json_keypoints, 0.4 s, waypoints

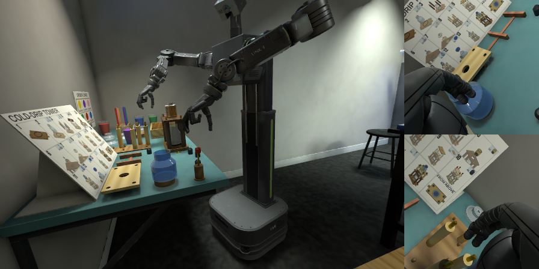R 540 -188 966, 0 1 -100, 99 -12 0, 38, tips 12 14 105, 20 65 105, 5 64 106, -8 34 56, -18 33 50. L 503 299 905, 0 0 -100, -87 50 0, 65, tips 13 0 105, 20 -78 105, 5 -78 105, -8 -34 55, -18 -33 50. Base. Camera 803 832 1032, -49 -84 -24, -85 52 -7
{"right": {"points": [540.5, -189.6, 1086.1, 511.5, -184.8, 966.2, 569.2, -191.7, 966.0], "thumb": [12.4, 13.9, 104.6], "index": [20.0, 64.7, 105.4], "middle": [4.8, 64.5, 105.7], "ring": [-8.2, 33.8, 55.8], "little": [-17.5, 32.7, 49.9]}, "left": {"points": [502.8, 299.5, 1025.1, 465.6, 320.5, 905.2, 539.5, 278.0, 905.1], "thumb": [12.6, -0.3, 104.8], "index": [19.8, -77.9, 105.5], "middle": [5.3, -78.2, 105.4], "ring": [-8.1, -33.7, 55.4], "little": [-17.9, -33.0, 49.8]}, "base": [0.0, 0.0, 0.000]}

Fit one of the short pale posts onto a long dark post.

{"right": {"points": [558.6, -208.4, 1002.6, 529.8, -202.9, 882.5, 588.0, -213.3, 882.6], "thumb": [12.3, 14.1, 104.6], "index": [20.1, 63.9, 105.5], "middle": [4.8, 64.4, 105.8], "little": [-17.3, 32.7, 50.1]}, "left": {"points": [503.1, 299.7, 1024.9, 465.7, 320.8, 905.0, 539.7, 278.2, 904.9], "index": [19.8, -78.1, 105.5], "middle": [5.2, -77.8, 105.4], "ring": [-8.1, -33.8, 55.5], "little": [-17.4, -33.1, 49.1]}, "base": [-0.2, -0.1, 0.000]}
